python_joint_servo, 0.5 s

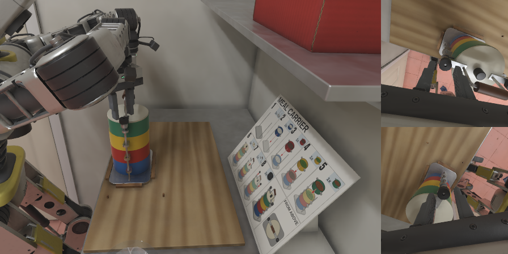R joints 124 41 -100 121 -62 88 143, 331 -124 266, 1 0 -100, -91 -41 -1, 35. L joints 105 22 -81 102 106 -101 -107, 379 40 267, 0 0 -100, -17 -99 0, 35. Torso joints 387. Base. Camera 262 -791 599, 32 81 -50, 94 -35 4
right.servo_j([2.172, 0.708, -1.744, 2.105, -1.076, 1.542, 2.498])
right.gripper.move(0.035)
left.servo_j([1.825, 0.387, -1.412, 1.784, 1.858, -1.765, -1.870])
left.gripper.move(0.035)
torso.move(0.387)
base.move(0.000, 0.000, 0.000)

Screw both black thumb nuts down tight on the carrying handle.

right.servo_j([2.275, 0.938, -1.701, 2.138, -0.988, 1.723, 2.366])
left.servo_j([1.957, 0.566, -1.462, 1.745, 1.956, -1.816, -2.065])
